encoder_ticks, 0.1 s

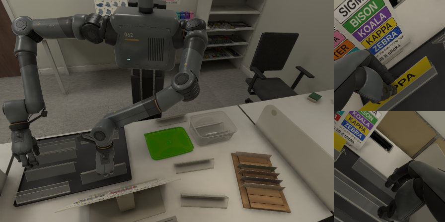R joints -12 89 -29 108 66 -10 11, 465 -453 106, 9 4 -100, 95 29 9, 43, tips 17 17 124, 26 76 125, 6 76 124, -13 40 67. L joints 74 6 -100 75 59 -62 110, 489 -167 69, -34 -15 -93, -91 -18 36, 0, tips 17 -38 124, 24 -51 125, 6 -51 124, -13 -49 121. Torso joints 728. Base. Camera 905 51 814, -73 7 -68, 3 100 7
1913,3058,1715,3273,2803,1938,2169,43,17,17,124,26,76,125,6,76,124,-13,40,67,2895,2121,905,2898,2722,1346,3303,0,17,-38,124,24,-51,125,6,-51,124,-13,-49,121,728,0,0,2048

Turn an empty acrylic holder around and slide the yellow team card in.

1912,3057,1715,3273,2802,1937,2169,43,17,17,124,26,76,125,6,76,124,-13,40,66,2900,2120,895,2908,2722,1349,3318,0,19,-50,119,23,-43,122,6,-49,124,-13,-47,120,729,0,0,2048
